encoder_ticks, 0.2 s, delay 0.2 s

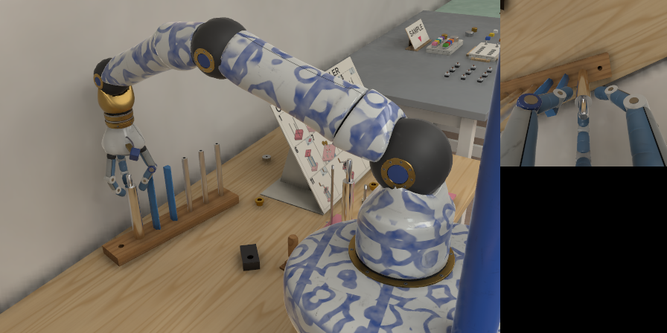R joints 7 64 -10 53 11 65 -38, 673 -121 165, 0 1 -100, 93 37 1, 36, tips 0 -26 147, 23 13 147, -23 13 147. Torso joints 584. Base. Camera -45 716 785, 39 -78 -48, -90 -42 -5
2128,2771,1931,2647,2174,2783,1610,36,0,-26,147,23,13,147,-23,13,147,584,0,0,2048

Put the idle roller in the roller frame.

2128,2771,1931,2647,2174,2783,1610,19,0,-16,147,15,9,147,-14,8,147,584,0,0,2048
